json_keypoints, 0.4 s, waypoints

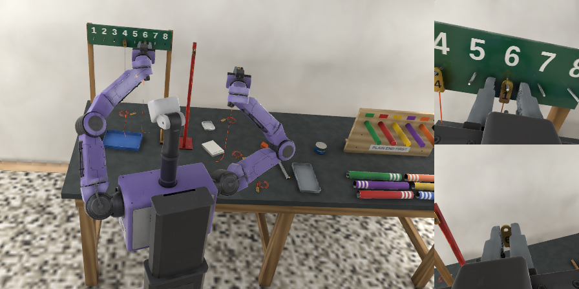R 367 -388 1368, 91 -42 -4, -42 -91 0, 13. L 680 -74 1349, 95 -30 0, -30 -95 0, 32. Base. Camera -1050 407 2199, 70 -37 -60, -38 -92 13
{"right": {"points": [257.7, -337.4, 1371.9, 373.5, -372.6, 1367.6, 359.5, -402.9, 1367.6]}, "left": {"points": [565.8, -37.5, 1349.1, 672.3, -98.7, 1349.0, 688.1, -49.2, 1349.0]}, "base": [0.0, 0.0, 0.000]}

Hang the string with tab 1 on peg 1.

{"right": {"points": [257.5, -337.2, 1372.0, 372.5, -374.2, 1367.7, 360.2, -400.8, 1367.8]}, "left": {"points": [566.0, -37.4, 1349.1, 677.3, -83.3, 1349.2, 683.4, -64.3, 1349.2]}}
